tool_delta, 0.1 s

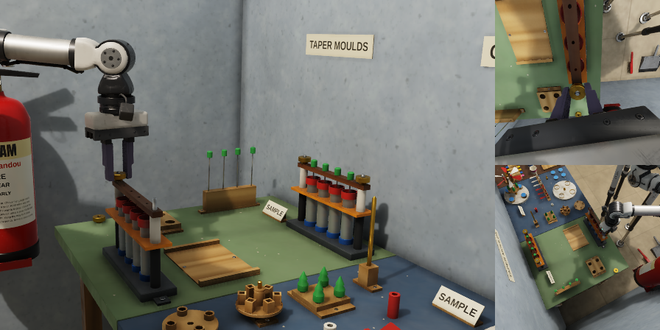R -246 265 1038, 0 100 0, -79 0 -62, 27. Base. Camera 1237, 1 23 97, 100 -3 0

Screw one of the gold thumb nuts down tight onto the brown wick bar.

R499500500500500559491
